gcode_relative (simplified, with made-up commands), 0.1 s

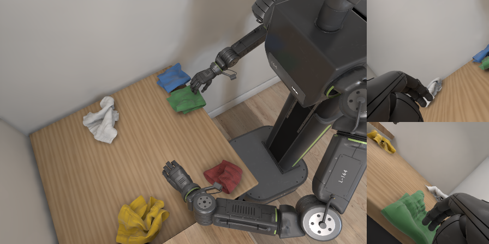R 313 -272 849, 43 5 -90, 89 10 44, 32, tips 13 17 104, 18 61 106, 3 61 105, -11 62 102, -23 64 92. L 551 74 950, 8 -53 -84, -27 80 -53, 39, tips 12 -14 105, 18 -65 106, 3 -65 106, -11 -66 102, -23 -68 92. Base. Camera 567 368 1802, -11 -48 -87, -92 38 -9

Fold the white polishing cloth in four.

T1 G91 G1 X2.3 Y0.3 Z13.8 A-0.4 B2.9 C0.0 S33.8
T2 G91 G1 X0.0 Y0.0 Z0.0 A0.0 B0.0 C0.0 S39.0
